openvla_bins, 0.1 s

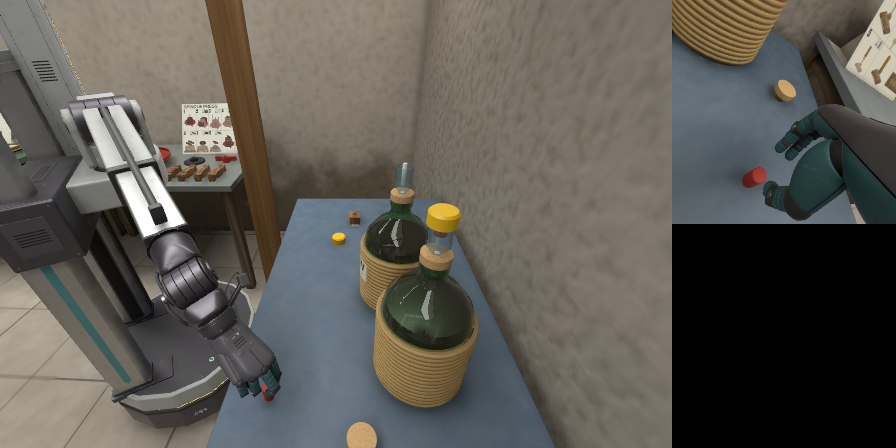R -140 294 568, 3 84 54, 81 30 -50, 35, tips 15 23 122, 23 73 123, 6 73 122, -9 31 78, -18 32 70. Base. Camera 623, -3 -84 -54

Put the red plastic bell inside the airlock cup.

128 134 134 128 128 128 86 128 131 128 128 126 128 128 126 128 128 128 128 128 128 128 128 128 128
